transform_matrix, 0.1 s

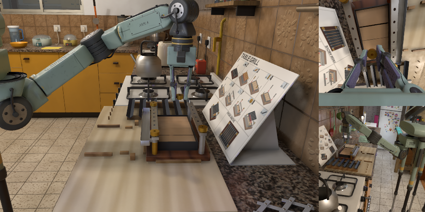R 750 -116 161, -1 -1 -100, -93 37 0, 23. Base. Camera 481 -860 401, 25 91 -34, 97 -26 1
matrix: -0.366 -0.931 -0.007 0.750 -0.931 0.366 -0.008 -0.116 0.010 0.004 -1.000 0.161; gripper: 0.023
base: 0.000 0.000 0.000

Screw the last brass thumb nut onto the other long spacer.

matrix: -0.078 -0.997 -0.008 0.777 -0.997 0.078 -0.002 -0.083 0.003 0.008 -1.000 0.166; gripper: 0.013
